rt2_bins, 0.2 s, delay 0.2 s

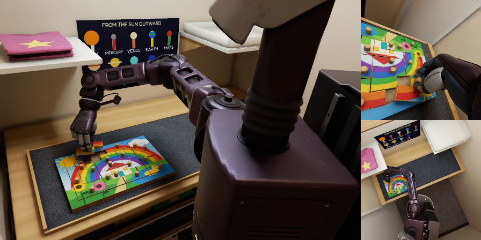R 421 -397 74, 1 1 -100, 16 99 1, 6, tips 12 30 105, 20 49 105, 6 48 105, -8 35 52, -18 33 47. Base. Camera 180 284 572, -5 -87 -49, -100 2 7

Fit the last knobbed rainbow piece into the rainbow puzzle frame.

0 126 129 120 129 127 140 255 128 128 128 128 128 128 128 128 128 128 128 128 128 128 128 128 128 128
